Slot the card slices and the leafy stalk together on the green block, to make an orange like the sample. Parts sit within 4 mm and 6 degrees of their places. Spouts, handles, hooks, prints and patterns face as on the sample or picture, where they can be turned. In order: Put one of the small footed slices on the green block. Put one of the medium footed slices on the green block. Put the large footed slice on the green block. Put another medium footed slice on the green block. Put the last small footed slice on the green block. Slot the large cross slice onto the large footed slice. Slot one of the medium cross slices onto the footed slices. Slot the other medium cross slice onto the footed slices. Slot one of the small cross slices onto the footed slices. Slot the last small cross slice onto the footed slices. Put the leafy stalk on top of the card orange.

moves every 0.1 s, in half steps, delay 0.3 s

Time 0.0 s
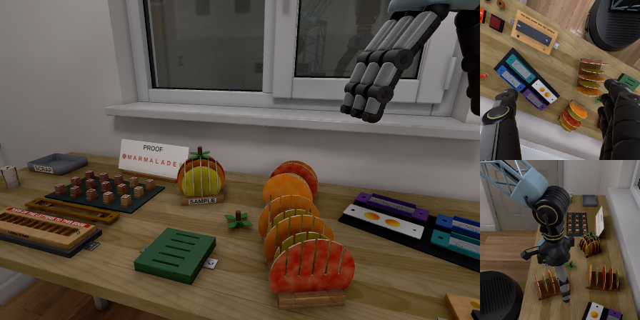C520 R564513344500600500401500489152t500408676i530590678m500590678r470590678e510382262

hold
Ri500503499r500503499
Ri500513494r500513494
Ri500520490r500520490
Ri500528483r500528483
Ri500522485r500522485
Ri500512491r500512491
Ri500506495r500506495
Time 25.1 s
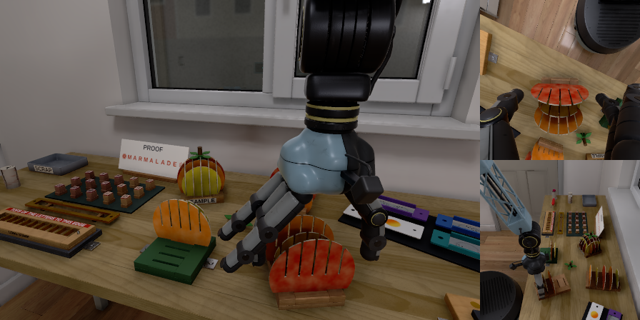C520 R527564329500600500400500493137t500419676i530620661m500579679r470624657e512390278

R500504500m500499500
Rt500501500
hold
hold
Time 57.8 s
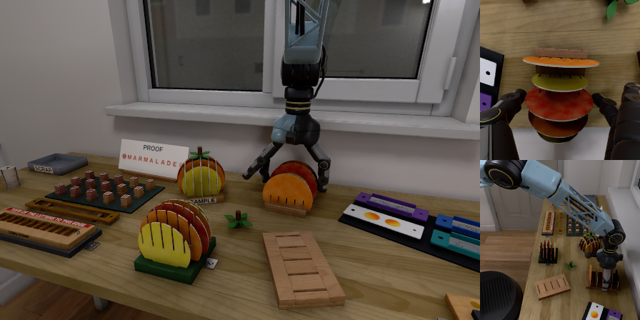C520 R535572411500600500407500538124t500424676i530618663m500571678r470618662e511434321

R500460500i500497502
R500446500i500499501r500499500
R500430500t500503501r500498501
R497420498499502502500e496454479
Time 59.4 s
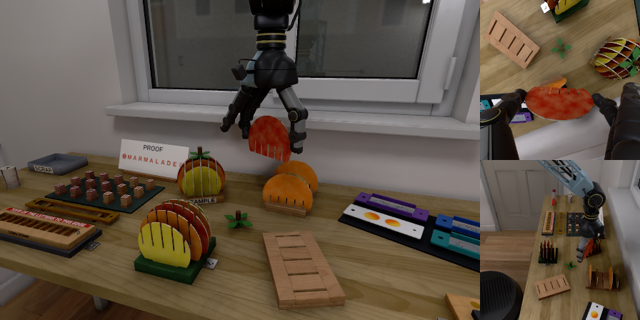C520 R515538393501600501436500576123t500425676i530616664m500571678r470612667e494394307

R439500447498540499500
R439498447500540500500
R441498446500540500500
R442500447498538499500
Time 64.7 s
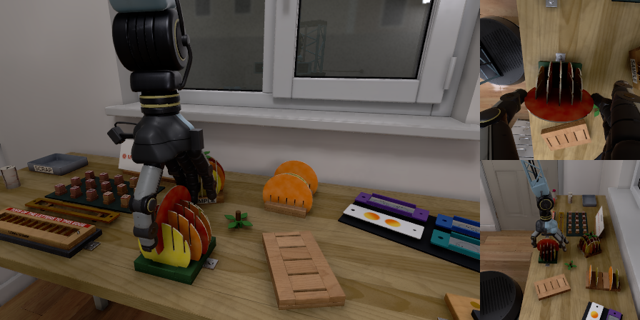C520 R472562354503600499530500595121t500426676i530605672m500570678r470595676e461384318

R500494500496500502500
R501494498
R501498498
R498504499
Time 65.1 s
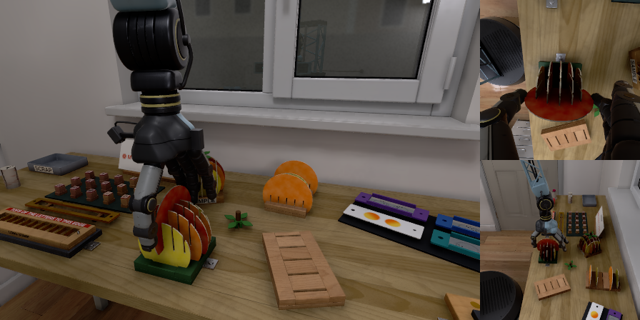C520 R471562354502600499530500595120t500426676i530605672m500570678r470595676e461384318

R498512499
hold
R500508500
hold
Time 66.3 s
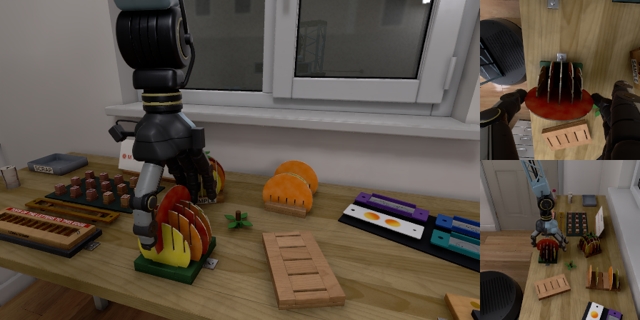C520 R472562354502600498530502595120t500426676i530605672m500570678r470595676e462384317

hold
hold
R500500500
R500494500
R498494499
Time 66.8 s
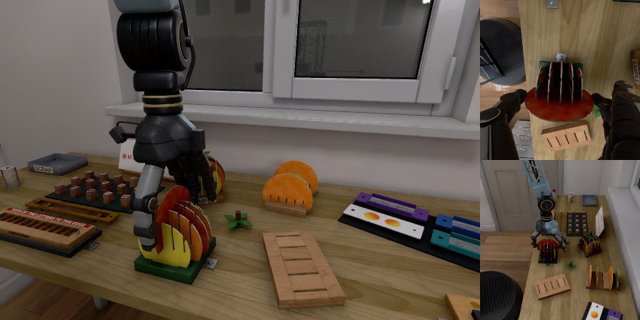C520 R472562354502600498530502595121t500426676i530605672m500570678r470595676e463385318

hold
R500504500
R500512500
R500512500
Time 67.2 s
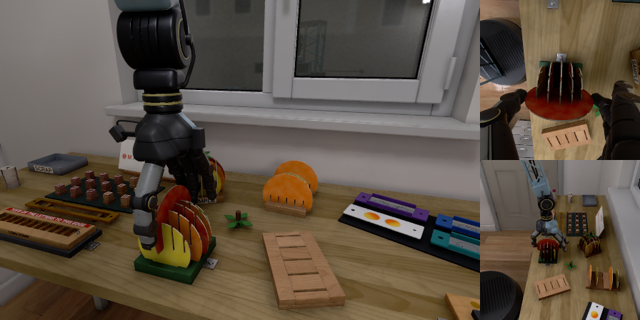C520 R472562354502600497530502595120t500426676i530605672m500570678r470595676e462384317

hold
hold
R500510500
R500514500
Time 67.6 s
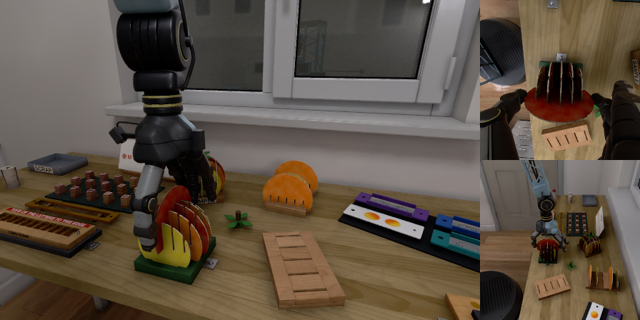C520 R472562354502600498530502595121t500426676i530605672m500570678r470595676e462384318

R500514500
R500510500
R500506500
R500504500
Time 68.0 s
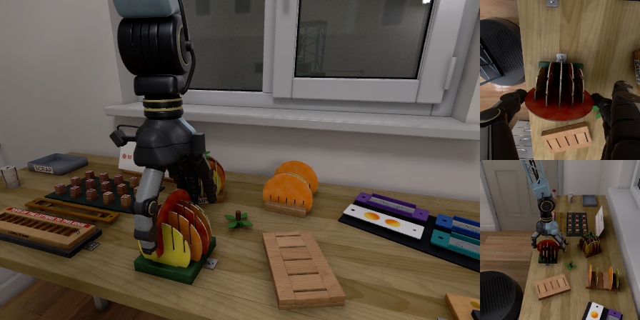C520 R472564354502600497530502595120t500426676i530605672m500570678r470595676e463386319

hold
hold
R500506500
R500512500
R500518500
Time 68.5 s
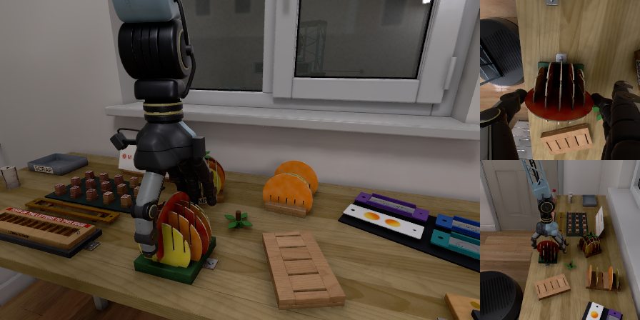C520 R472565354502600498530502595120t500426676i530605672m500570678r470595676e463387320

R500518500
R500516500
R500512500
R500508500
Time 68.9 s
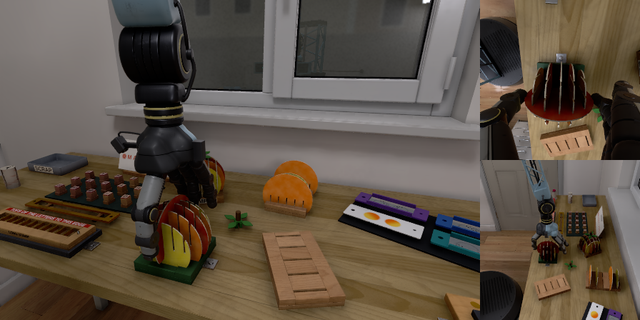C520 R472567354502600498530502595120t500426676i530606672m500570678r470595676e463388321

hold
hold
Rt500512502i500501499m500481502
R500502500t500501500i500501500m500500501
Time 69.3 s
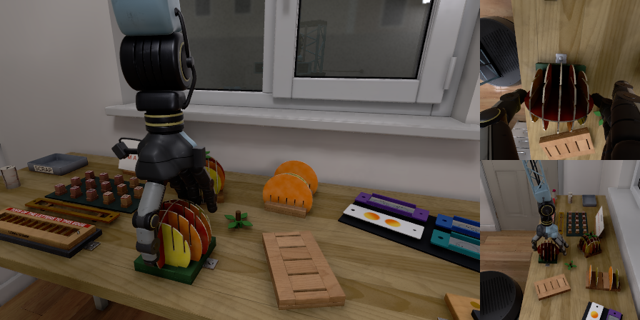C520 R472569354502600498530502595121t500426676i530606672m500570678r470595676e463390323

Rt500499500i500501500m500501500
R500500500
Rt500499500m500499500
R500496500m500501500
R501484498t500495501i500502499m500505500r500502499
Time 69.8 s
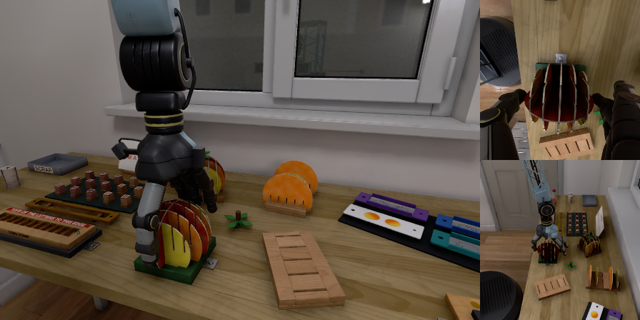C520 R472570354502600498530501595124t500424675i530605672m500572678r470595676e463390323

R501468498t500491501i500508494m500511500r500514493
R500440500i500510493m500509500r500520489
R503420502500498500500t500496500i500515489m500505500r500517490
R518414513500486500500r500515489
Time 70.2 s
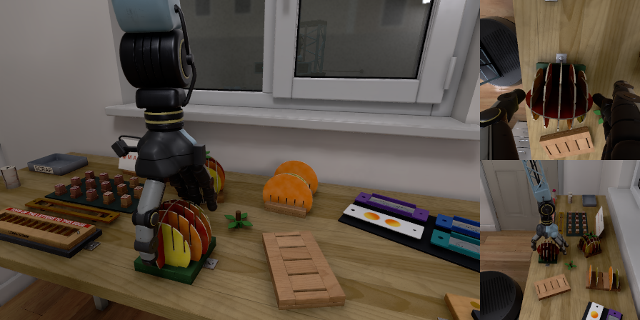C520 R472568354502600498530502595131t500421676i530606672m500575678r470596675e463389322

R534424525499474502500t500501500i500509493m500499500r500511491
R547446535499466502500t500502500i500505495r500509493
R551466538499462502500i500503497
R553482537499462502500t500501500i500504497
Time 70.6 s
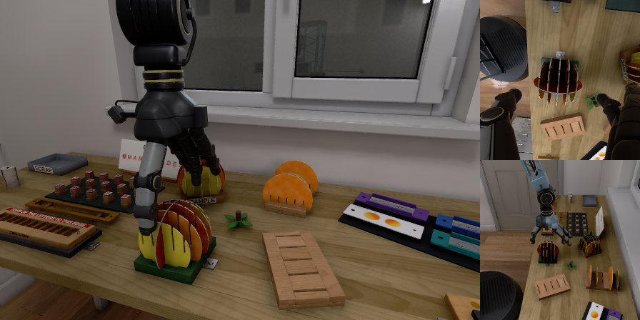C520 R474552355502600498524501597144t500415676i530620661m500582678r470618663e462379311

R554490538500462500500
R553494537502462501500i500504497
R551494538502462501500
R551496538502462501500
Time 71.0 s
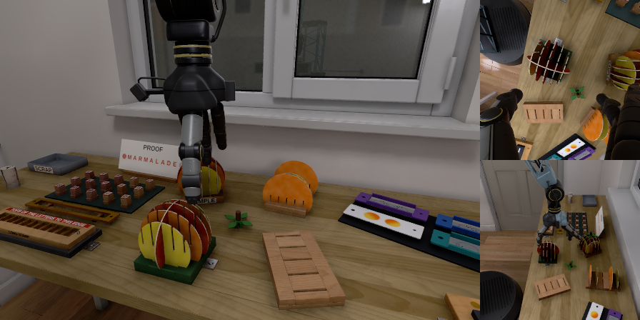C520 R484545363502600498497502600141t500417676i530623659m500581678r470625657e470377305

R551498538500462500500
R551500538500462500500
R553500537502462501500
R553502537502460501500e555534493
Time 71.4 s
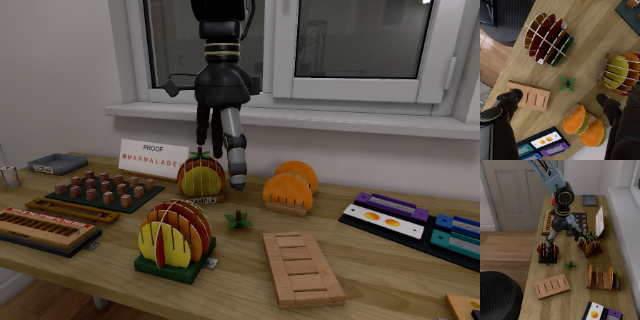C520 R495544371501600499469502595141t500417676i530624657m500581678r470625657e480381304

R553502537502462501500
R551504538500462500500
R551504538500462500500
R551506538502462501500
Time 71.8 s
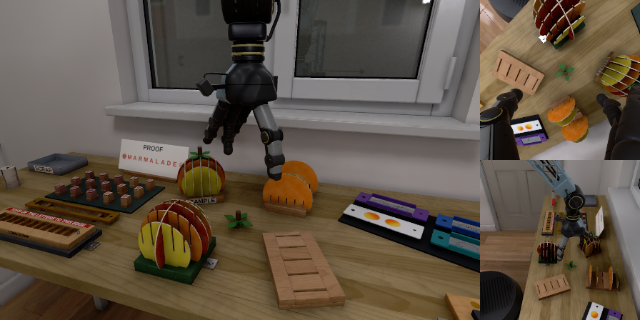C520 R506544379501600499444501583141t500417676i530624658m500581678r470624657e490388304

R553508537502462501500
R553512537502462501500
R548516536502464501500
R543522529500470500500
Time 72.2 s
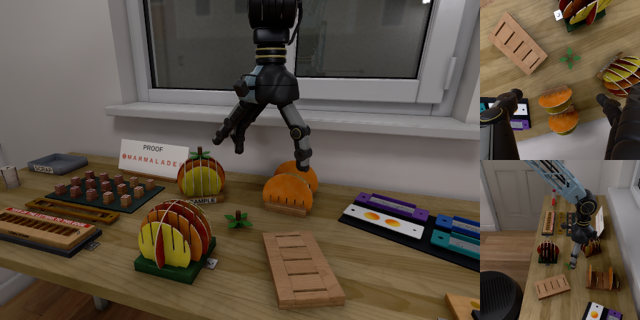C520 R517545387500600500423501564141t500417676i530624658m500581678r470624657e500396304

R534526525501476498500
R520528517501484498500
R510526510503490500500
R505516504
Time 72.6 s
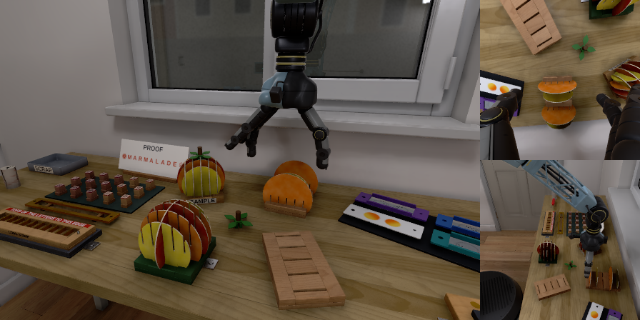C520 R526549394500600499410500544141t500417676i530624658m500581678r470624657e508406305

hold
hold
hold
R501514498t500501500m500498500
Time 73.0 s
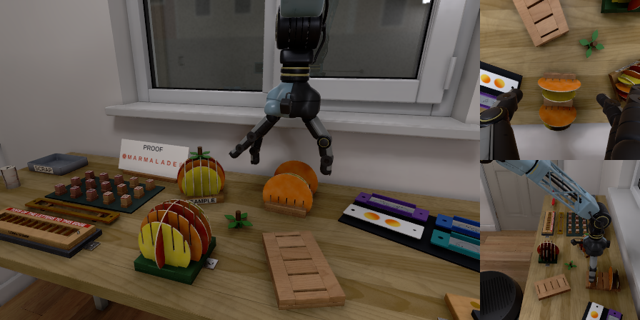C520 R529553396500600500407500537141t500417676i530624658m500581678r470624657e511411307

R500530500t500505500m500495500
R500550500m500495500
R499562502m500496500
R498564499t500502500
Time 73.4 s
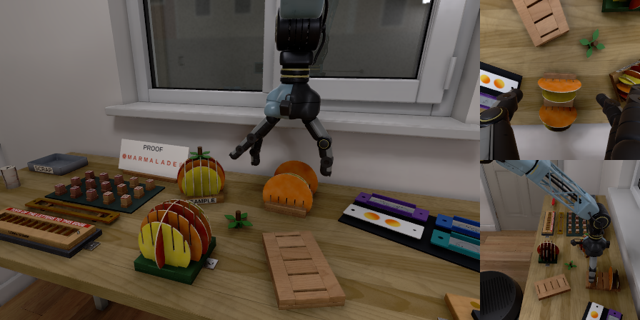C520 R529555396500600500407500538140t500417676i530624658m500580678r470624657e511412307

R498558499498500499500t500500501i500500499m500495501e511538516
R501542498t500499500i500501499m500499500e510530510
R500528500500500500500e505518506
R500514500t500502499m500502499
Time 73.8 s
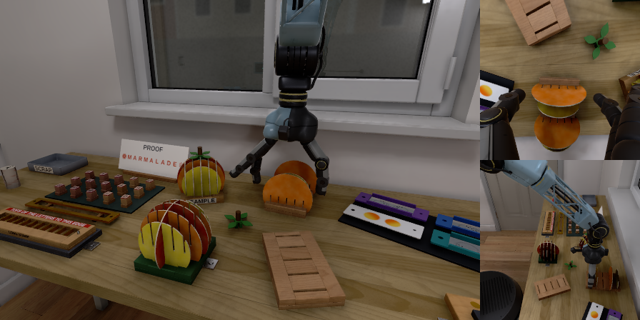C520 R529567396500600500407500538130t500422676i530624658m500575678r470624657e512419311

Ri500504497
Rm500501500
Ri500501499
Ri500501499
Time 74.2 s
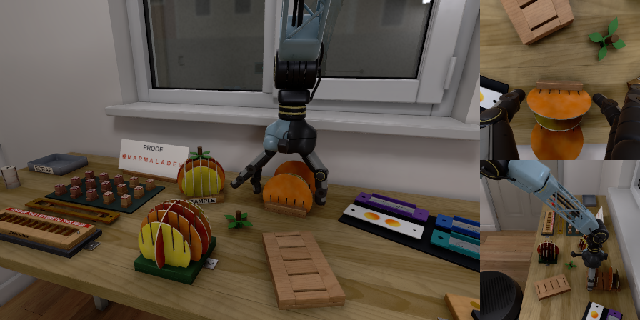C520 R529572396500600500407500538129t500422676i530623659m500574678r470624657e514424313

hold
Rt500503500m500496500
Rt500505500m500495500
Rm500495500
Rm500495500
Rt500502500m500495500
Rt500502500m500494500
